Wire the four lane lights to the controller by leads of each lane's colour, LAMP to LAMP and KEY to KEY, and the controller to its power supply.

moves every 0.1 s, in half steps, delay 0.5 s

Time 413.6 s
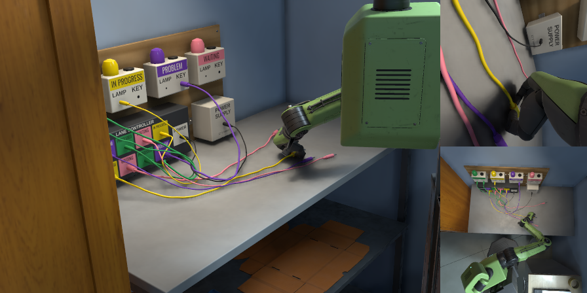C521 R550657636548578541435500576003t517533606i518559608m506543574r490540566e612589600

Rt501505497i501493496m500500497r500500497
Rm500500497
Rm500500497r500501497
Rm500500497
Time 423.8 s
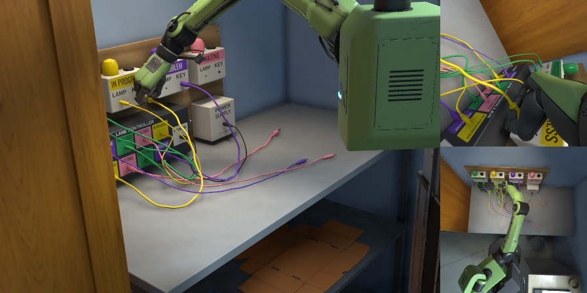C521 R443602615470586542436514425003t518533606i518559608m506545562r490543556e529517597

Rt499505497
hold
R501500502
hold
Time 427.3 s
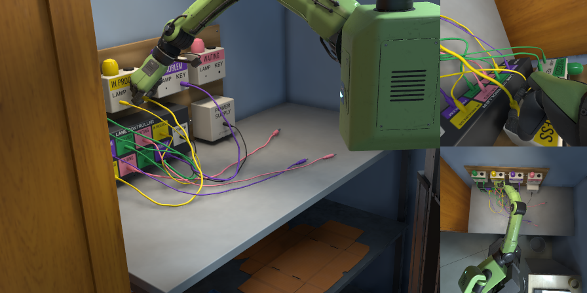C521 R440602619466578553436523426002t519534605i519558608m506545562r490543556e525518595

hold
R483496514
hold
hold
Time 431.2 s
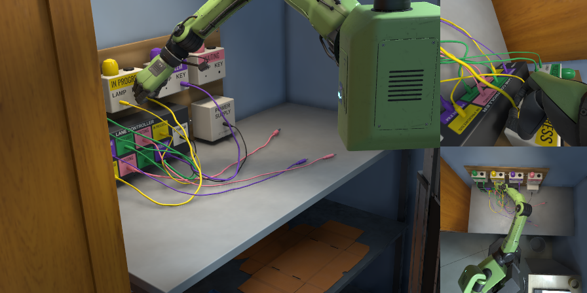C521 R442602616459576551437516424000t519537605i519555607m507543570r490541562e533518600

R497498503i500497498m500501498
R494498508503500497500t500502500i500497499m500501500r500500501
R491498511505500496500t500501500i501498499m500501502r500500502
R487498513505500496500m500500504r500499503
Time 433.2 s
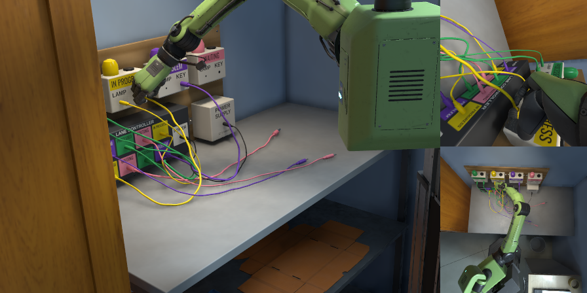C521 R441602618461576552437519425003t519533606i518560607m507543571r490540563e530517598

R502480490493494501500
R500496497
hold
Rt500501500
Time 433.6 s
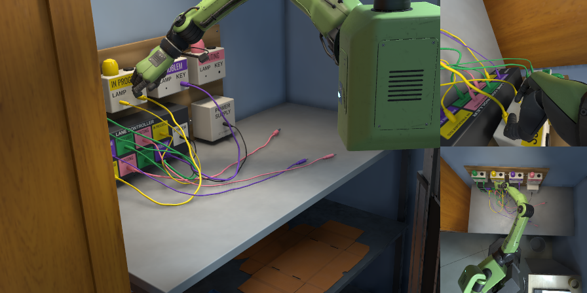C521 R442594613454578543442510419014t517526607i517568608m506543574r490540566e536516601

R503500503498504507500
R506502508497510518500
R510504512496516527500
R510504512497520531500
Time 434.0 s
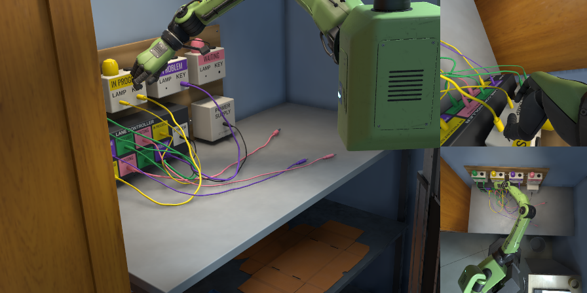C521 R442590611452579537445505417014t517526607i517567608m506543574r490540566e540516602

R508504509504524530500
R505504503509528526500
R510502502512530521500
R514500504513534518500
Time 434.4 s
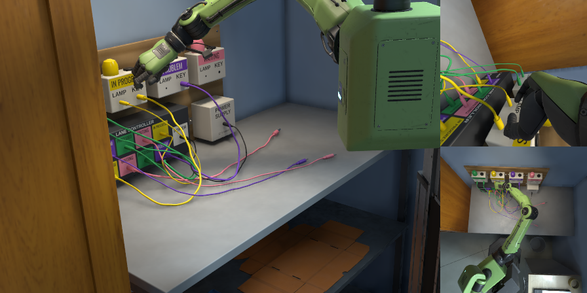C521 R443590612448577538442501419013t517527607i517567608m506543574r490540566e543518604

R521498509510536515500
R526498512506536513500
R528496515503536510500
R528498515499536508500
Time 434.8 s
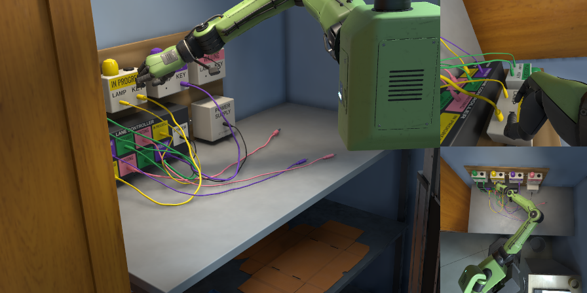C521 R445590615441563551428488432013t517527607i517567608m506543574r490540566e554528611

R524498513498530507500
R519498510498524507500
R512498508498518504500
hold
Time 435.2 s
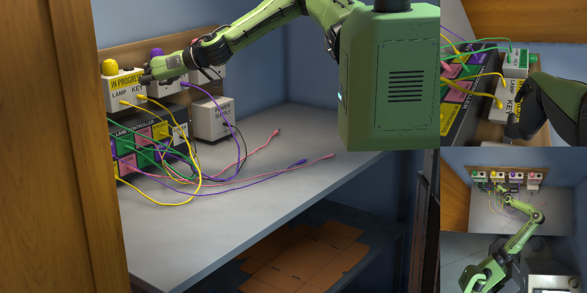C521 R449590617449554567416484448013t517527607i517567608m506543574r490540566e558535613

hold
R502500499
hold
hold
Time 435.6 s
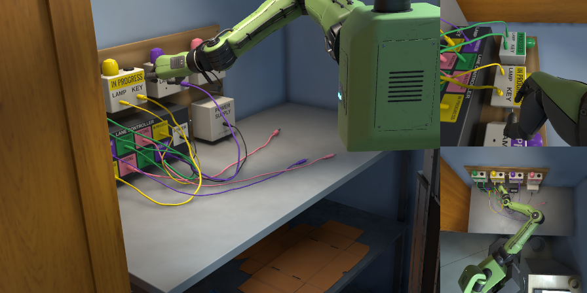C521 R455590620463552577407478470013t517527607i517567608m506543574r490540566e557534613

B500500496
B500500485
B500500468
R503500503 B500500452
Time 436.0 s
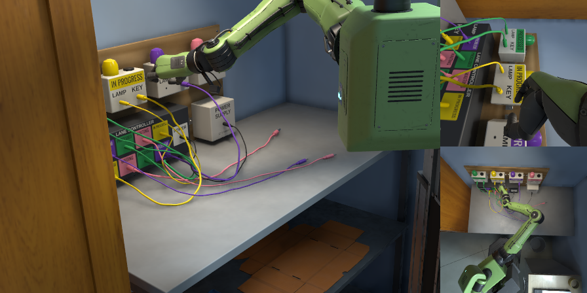C521 R455590620464551578407477472013t517527607i517567608m506543574r490540566e556533612

B500500440
R504498502 B500500433
R503498500 B500500429
B500500430
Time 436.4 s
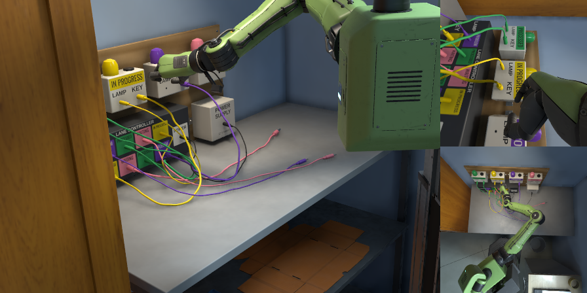C521 R458590624466551579406478474013t517527607i517567608m506543574r490540566e558533612

B500500435
B500500444
B500500458
R497498497 B500500474
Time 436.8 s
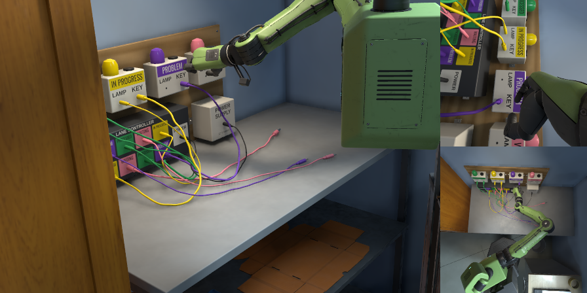C521 R485590645481551584403477492013t517527607i517567608m506543574r490540566e579534616

B500500489
R495500497
R496500498
hold
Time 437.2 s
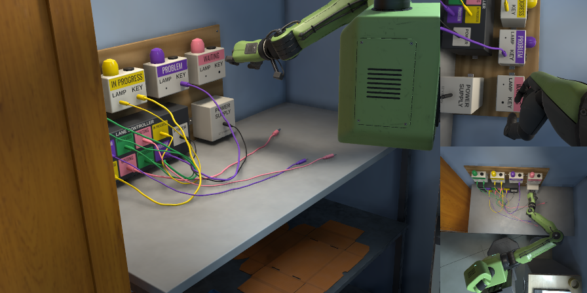C521 R516590661496551586403477509013t517527607i517567608m506543574r490540566e605534614

hold
R503502497500502500500
R518520490495508504500
R536542480491516505500
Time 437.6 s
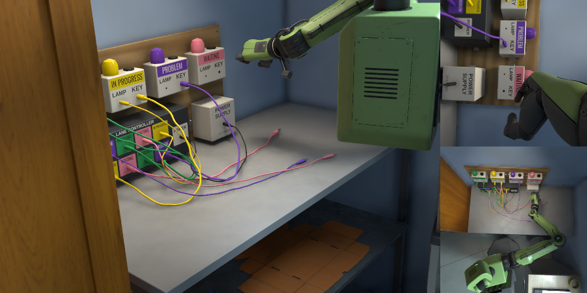C521 R521590663499551586403477512013t517527607i517567608m506543574r490540566e610533613

R551558470488524507500
R560566463485528507500
R566574455482532507500
R574580451480534507500e537580488
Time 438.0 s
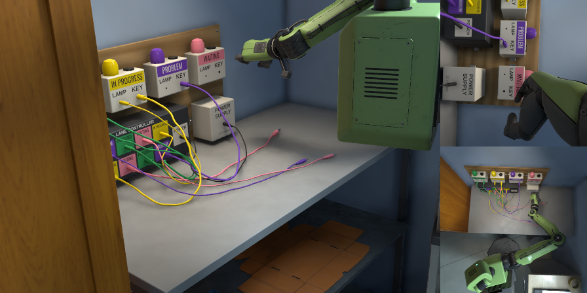C521 R521590662499551586403477513013t517527607i517567608m506543574r490540566e609533613

R578584450480536507500e541584481
R581586450478536505500
R582588452478536502500
R579586452478536502500
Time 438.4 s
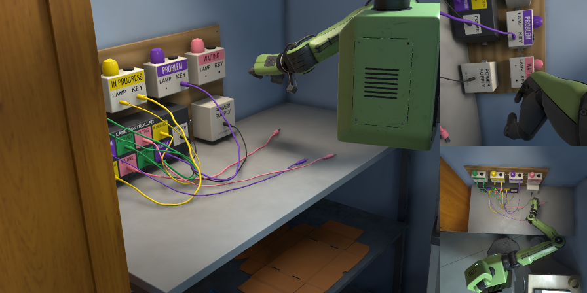C521 R533603655511560579409474533013t517527607i517567608m506543574r490540566e616545613

R574580454480536501500
R566574455482534500500
R559566458483530499500
R553558463485526497500
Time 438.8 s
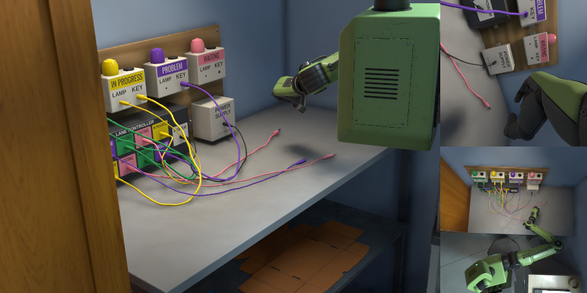C521 R550621644527572564422477558013t517527607i517567608m506543574r490540566e623560610

R542548470487520497500
R532536476492516499500
R518520487
hold
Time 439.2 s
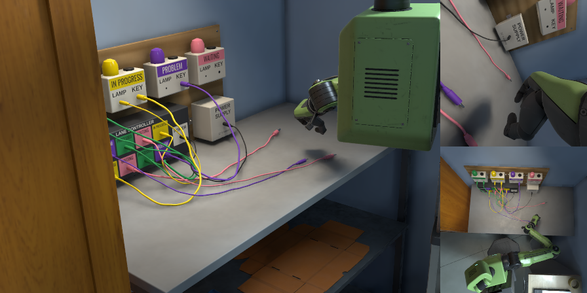C521 R566638634540580544440487579013t517527607i517567608m506543574r490540566e631577602

R499500498499500498500
hold
hold
R500510500497498497500t500501500
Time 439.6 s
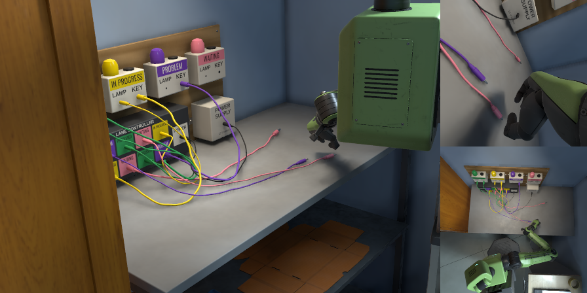C521 R574647628546583533450493587013t517527607i517567608m506543574r490540566e635586595

R498522501493496495500t501504498i501496498m500500499r500500499
R498532501493496498500t500502500i500498500m500501500r500500501
R500534500493498501500t500505498i501494498m500500499r500500499
R500528500494500505500t500499501i500500501m500500501r500500501
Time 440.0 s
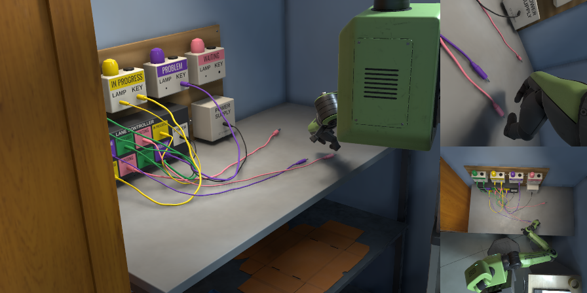C521 R575648628547583531452495587013t517527607i517567608m506543574r490540566e636587594

R500522500497500505500t500503499i500496499m500500499r500500499
R500516500497500505500t500498501i499502501m500500501r500500501
R499512498
Ri500502501
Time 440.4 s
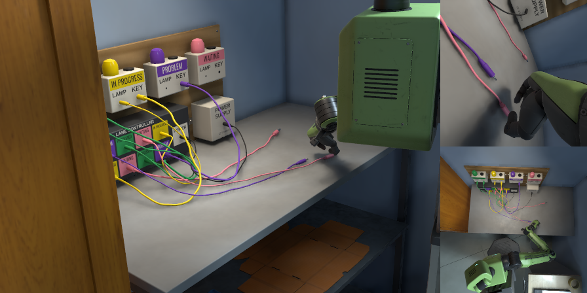C521 R575653628548583529450499586009t518530606i518565607m506543574r490540566e636591591

hold
hold
hold
R500504500t500505500i500495500
